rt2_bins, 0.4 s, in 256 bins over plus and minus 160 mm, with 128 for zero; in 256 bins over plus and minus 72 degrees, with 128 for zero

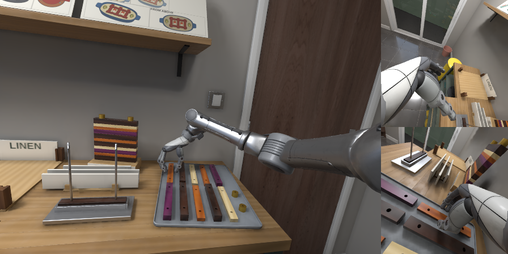R 732 -392 37, -9 9 -99, 66 75 0, 30, tips 15 27 134, 25 73 135, 6 74 135, -11 75 131. L 574 228 371, 64 -49 -59, -36 -87 33, 104, tips 9 10 133, 25 -112 135, 7 -113 135, -11 -113 131. Base. Camera 195 89 386, 66 -72 -21, -72 -69 9

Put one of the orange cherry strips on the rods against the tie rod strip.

0 128 128 116 127 128 127 180 128 128 128 128 128 128 128 128 128 128 128 128 128 128 128 128 128 128 0 128 128 128 128 128 128 128 128 128 128 128 128 128 128 128
